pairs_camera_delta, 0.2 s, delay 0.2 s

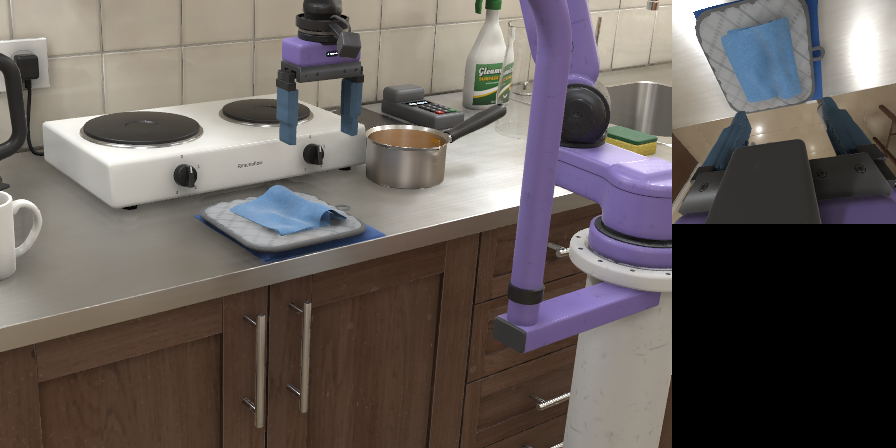R -23 -127 1328, -4 93 36, 83 -17 53, 88. Camera 499, 4 -93 -35

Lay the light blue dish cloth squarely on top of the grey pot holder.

position x=+2 y=-1 z=-3 rotation rx=-0.1 ry=+0.0 rz=-0.2 grip=+6
